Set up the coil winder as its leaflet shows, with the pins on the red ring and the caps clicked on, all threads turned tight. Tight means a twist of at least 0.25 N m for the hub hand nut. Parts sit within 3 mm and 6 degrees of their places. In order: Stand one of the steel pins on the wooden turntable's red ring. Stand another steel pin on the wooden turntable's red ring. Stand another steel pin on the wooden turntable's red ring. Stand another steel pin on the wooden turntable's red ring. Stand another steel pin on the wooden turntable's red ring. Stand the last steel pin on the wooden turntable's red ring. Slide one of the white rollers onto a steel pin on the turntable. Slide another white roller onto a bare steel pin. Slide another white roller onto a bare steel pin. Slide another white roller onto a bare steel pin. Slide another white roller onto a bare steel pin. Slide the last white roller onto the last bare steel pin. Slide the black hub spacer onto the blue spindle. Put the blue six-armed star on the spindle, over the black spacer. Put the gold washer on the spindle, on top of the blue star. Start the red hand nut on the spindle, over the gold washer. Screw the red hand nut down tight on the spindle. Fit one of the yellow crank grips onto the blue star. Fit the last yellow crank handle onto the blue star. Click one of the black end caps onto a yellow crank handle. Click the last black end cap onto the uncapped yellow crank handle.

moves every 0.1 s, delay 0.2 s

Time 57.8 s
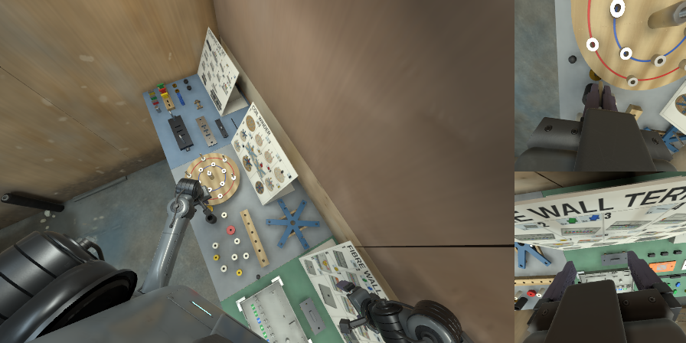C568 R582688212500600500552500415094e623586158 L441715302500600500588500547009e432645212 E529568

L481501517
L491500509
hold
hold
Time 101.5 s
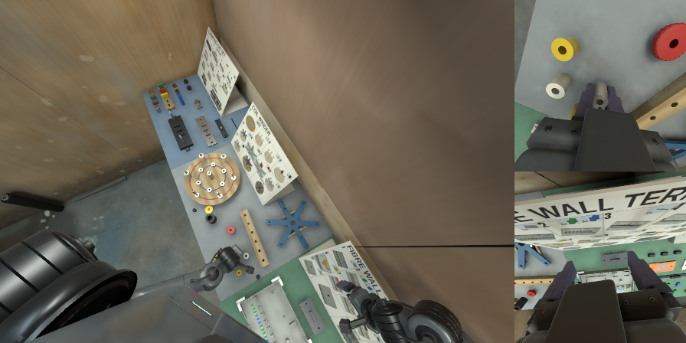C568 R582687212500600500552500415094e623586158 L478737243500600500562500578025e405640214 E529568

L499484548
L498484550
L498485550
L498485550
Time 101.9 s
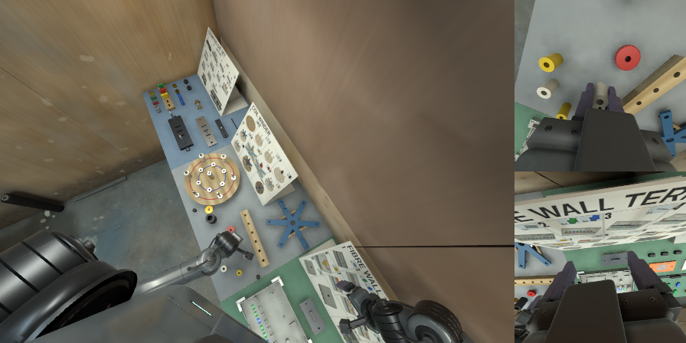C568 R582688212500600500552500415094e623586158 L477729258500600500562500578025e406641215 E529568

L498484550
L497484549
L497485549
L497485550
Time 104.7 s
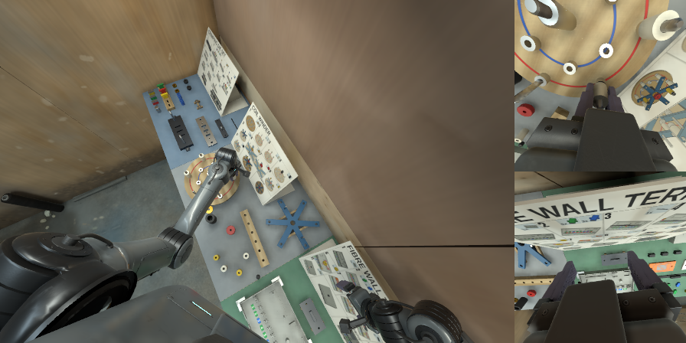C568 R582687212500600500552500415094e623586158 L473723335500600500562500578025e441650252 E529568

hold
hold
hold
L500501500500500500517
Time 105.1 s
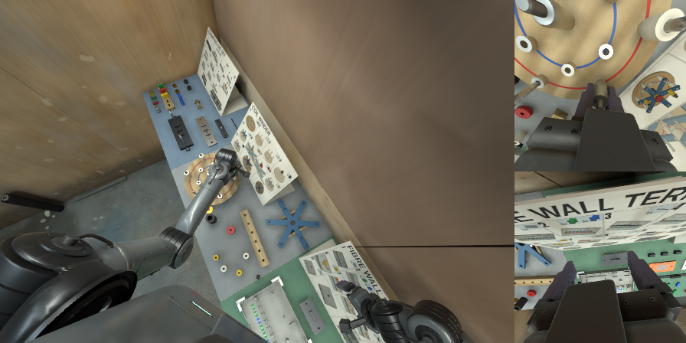C568 R582688212500600500552500415094e623586158 L473724335500600500562500578025e442650253 E529568

hold
hold
hold
hold
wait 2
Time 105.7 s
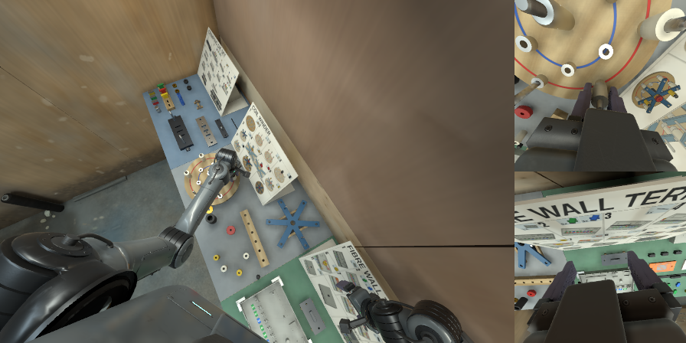C568 R582688212500600500552500415094e623586158 L473724335500600500562500578039e442650253 E529568

hold
L500494500
L500484500
L500471500
L500458500
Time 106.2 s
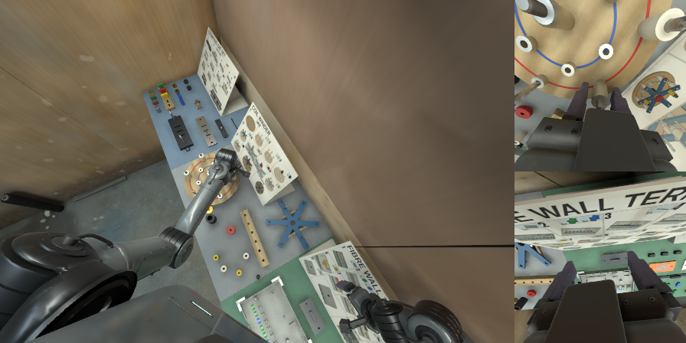C568 R582687212500600500552500415094e623586158 L473723335500600500562500578042e442650253 E529568

L502458490
L505471473500501500500
L507489459500502500500
L509505452500503500500
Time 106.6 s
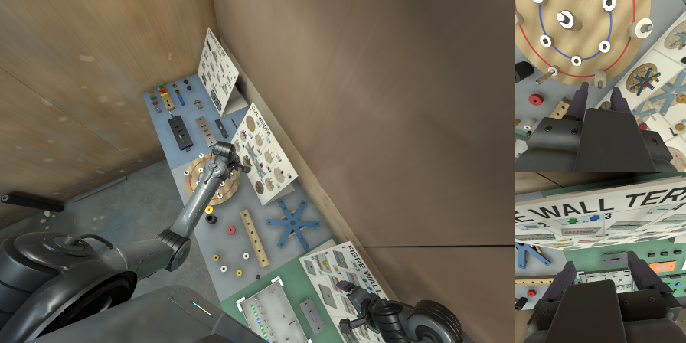C568 R582688212500600500552500415094e623586158 L474707334500600500562499578042e439650250 E529568

L510514450499504500500
L510517449499504500500
L510517450500503500500
L509516449500503500500
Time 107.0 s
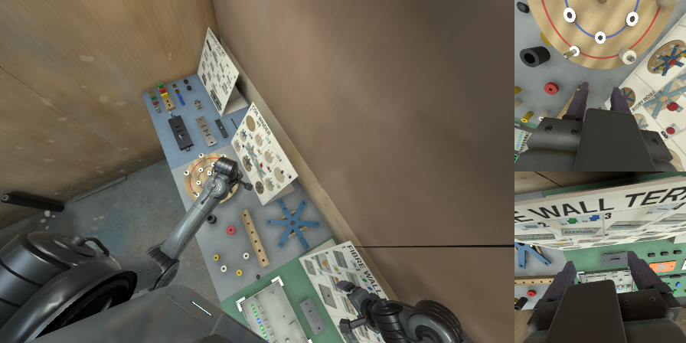C568 R582688212500600500552500415094e623586158 L477707314500600500566500575042e431650236 E529568

L509516449500503500500
L510516450500503500500
L510516450499503500500
L510515450499504500500
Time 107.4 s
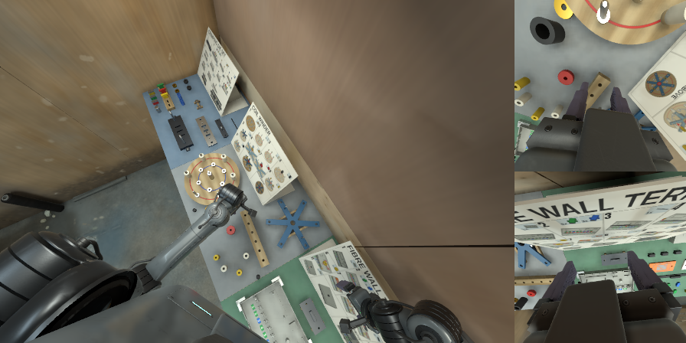C568 R582688212500600500552500415094e623586158 L482714292500600501569500572042e420648226 E529568

L510516450500504499500e478494503
L509516450500503499500
L509516450499503500500
L511515451499503500500
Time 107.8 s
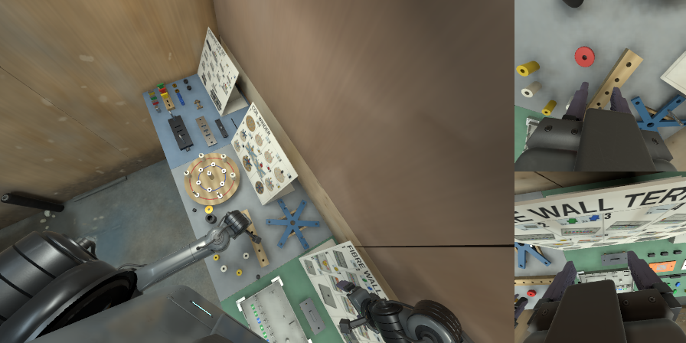C568 R582687212500600500552500415094e623586158 L486721269500600501573500568042e410645226 E529568

L509513458500503500500
L505509469
L503506483500501500500
L502502493
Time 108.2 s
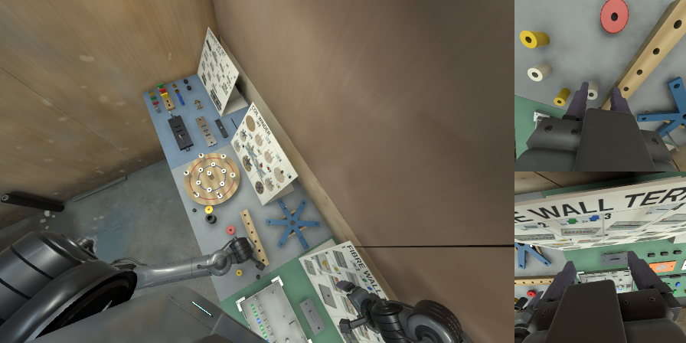C568 R582688212500600500552500415094e623586158 L490728248500600500576500565042e407645231 E529568

hold
hold
L500500500
L500506500
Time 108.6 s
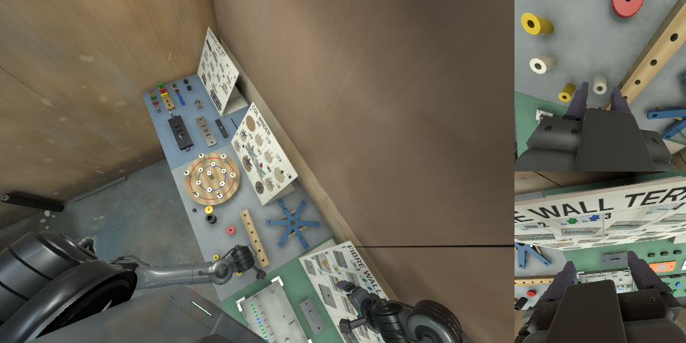C568 R582688212500600500552500415094e623586158 L491729244500600501576500564042e407645232 E529568

L500516500
L500521499
L500521499
L500515500
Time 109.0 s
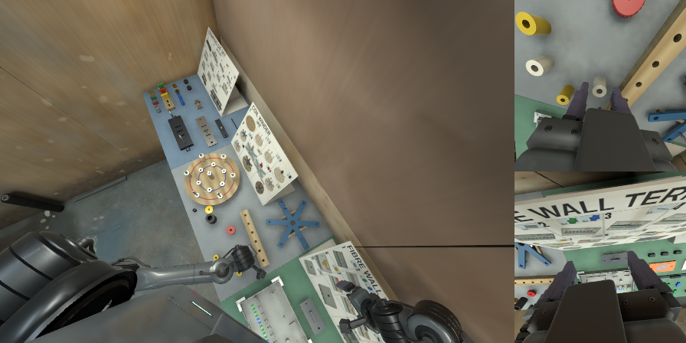C568 R582688212500600500552500415094e623586158 L491732244500600500577500564042e409646230 E529568

L500507500
hold
hold
L500500500500500500460
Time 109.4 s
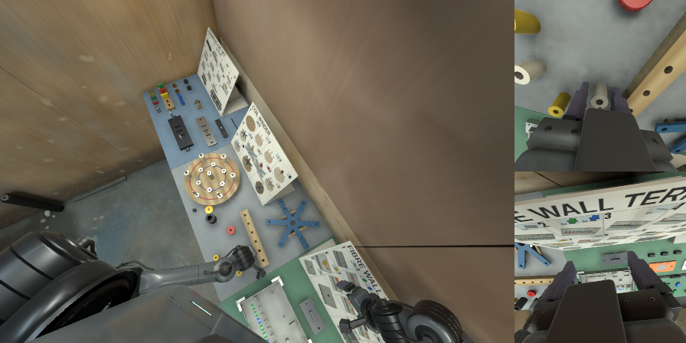C568 R582688212500600500552500415094e623586158 L491739244500600500576500564042e412646228 E529568

L500500500500500500460
L500500500500500500460
hold
L500500500500500500473
hold
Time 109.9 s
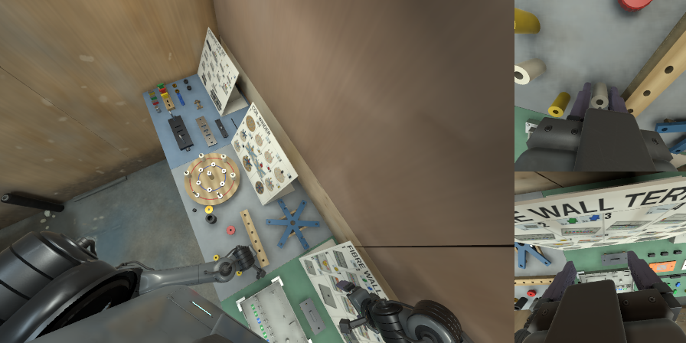C568 R582688212500600500552500415094e623586158 L491739244500600500576500564027e412646228 E529568

hold
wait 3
L499490503
L497481508
L490481523
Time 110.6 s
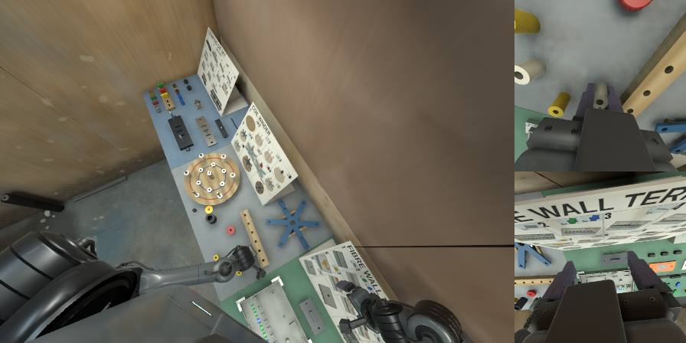C568 R582688212500600500552500415094e623586158 L491738244500600500576500564024e412646228 E529568

L484484539
L482485547
L482485547
L479485546
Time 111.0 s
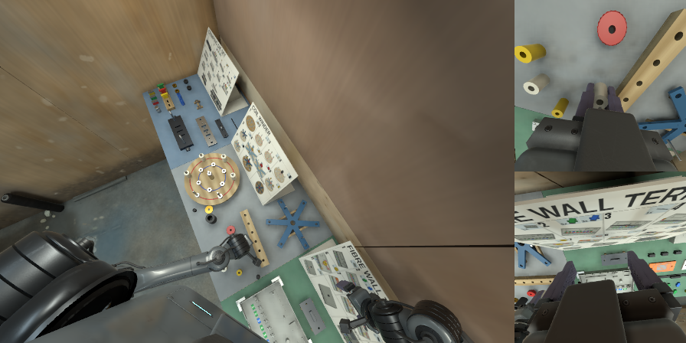C568 R582688212500600500552500415094e623586158 L486730256500600500576500564024e407645227 E529568

L475485545
L471485542500500500500
L469485539
L465484536
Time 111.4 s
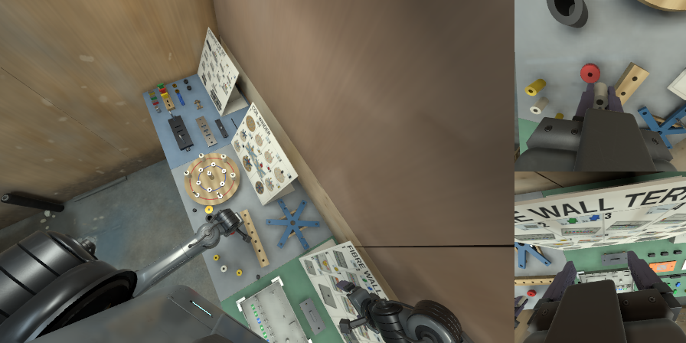C568 R582688212500600500552500415094e623586158 L476723276500600500577500564024e410644220 E529568

L462484534
L459484531
L459484530
L458484530
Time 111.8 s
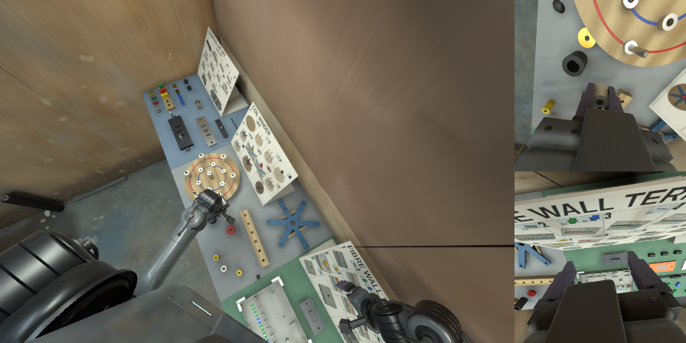C568 R582688212500600500552500415094e623586158 L460717292501600500577500564024e420644212 E529568

L458484529
L459485529
L461488528e520508527
L469493523e512506525
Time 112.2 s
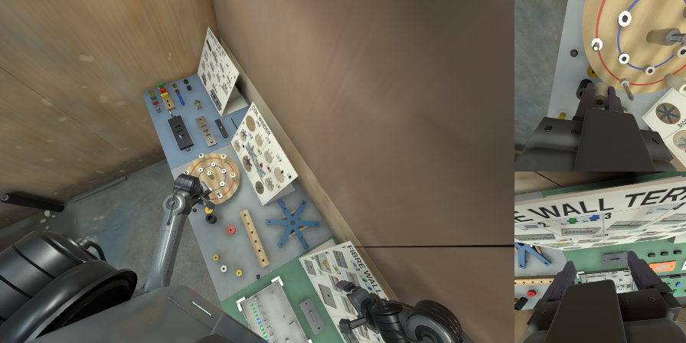C568 R582688212500600500552500415094e623586158 L441710304501600500577500564024e435646213 E529568

L479497515e504504518
L489499508
hold
hold
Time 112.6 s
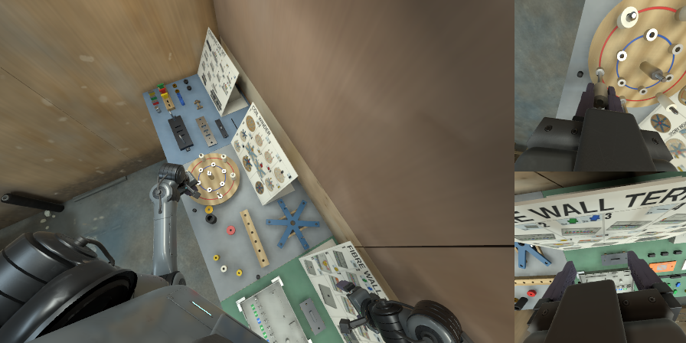C568 R582688212500600500552500415094e623586158 L429707312500600500577500564024e441649223 E529568

hold
L501502500
L501504499
L501507499
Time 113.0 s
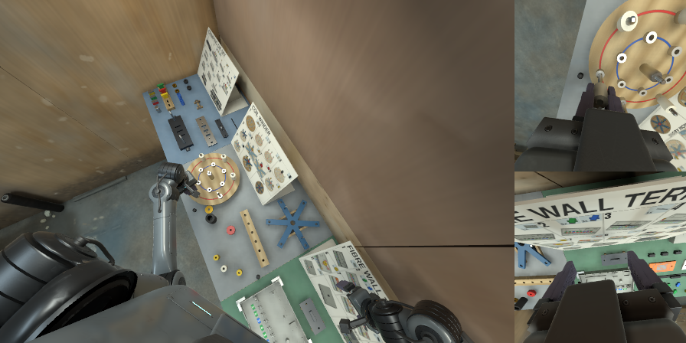C568 R582688212500600500552500415094e623586158 L429707313500600500577500564024e441649224 E529568

L500510500
L500514501
L500518500
L500524500
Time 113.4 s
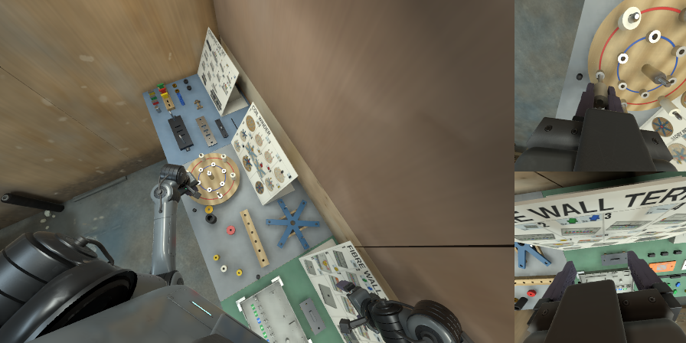C568 R582688212500600500552500415094e623586158 L429711313500600500577500564024e440649224 E529568

L500527500
L499522500
L500514499
L500506500
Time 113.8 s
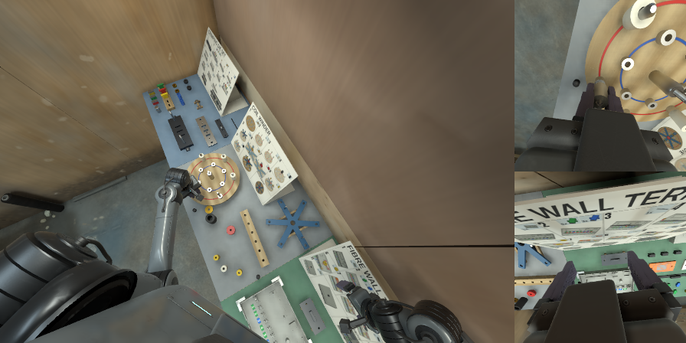C568 R582688212500600500552500415094e623586158 L429721313500600500577500564024e435649225 E529568

hold
L500501500
hold
L500501499500500500518
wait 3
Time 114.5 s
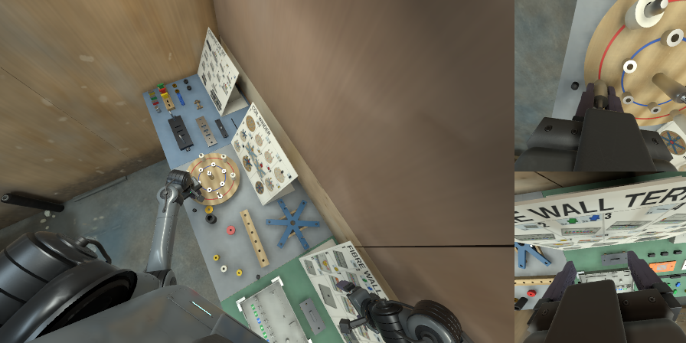C568 R582688212500600500552500415094e623586158 L429724313500600500577500564024e434649225 E529568

hold
hold
hold
hold
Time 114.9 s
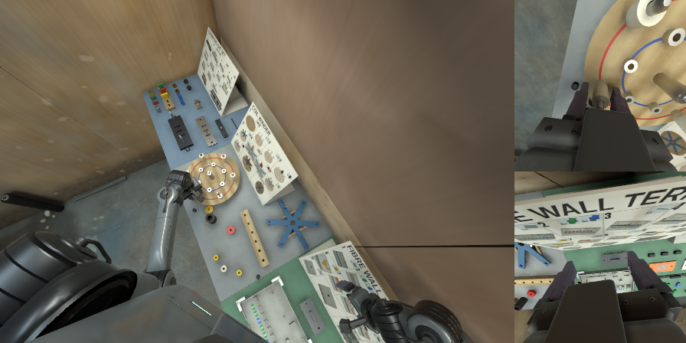C568 R582688212500600500552500415094e623586158 L429724312500600500577500564042e434649225 E529568

L501500501e505500499
Le507500499
L501499500
L499493500
L499484499
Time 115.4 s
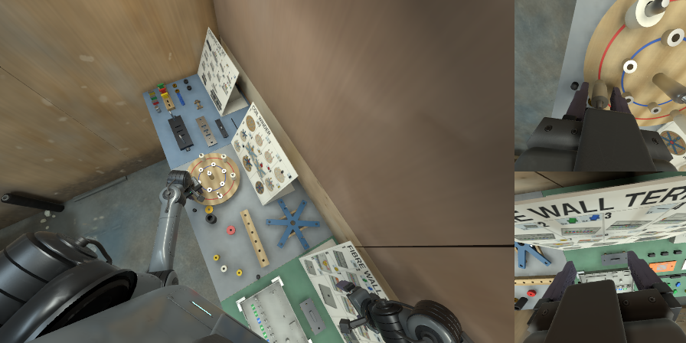C568 R582687212500600500552500415094e623586158 L429724313500600500576500564042e436649225 E529568

L500470500
L500458500
L504457492e504497488
L510466479e498494476
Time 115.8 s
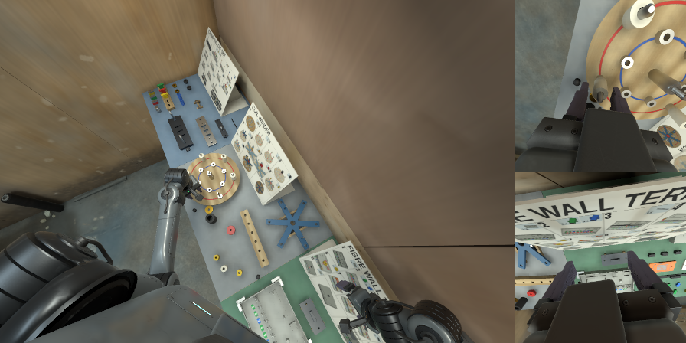C568 R582687212500600500552500415094e623586158 L429716312500600500577500564042e437649223 E529568

L515485466e493490465
L519504458e486485459
L521515454e480482458
L521518453e479480461
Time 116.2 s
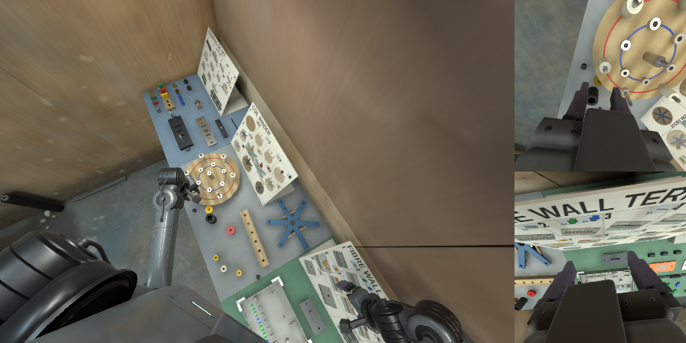C568 R582688212500600500552500415094e623586158 L433702304500600500577500564042e437646213 E529568

L520517454
L520516455
L521517455
L521517455
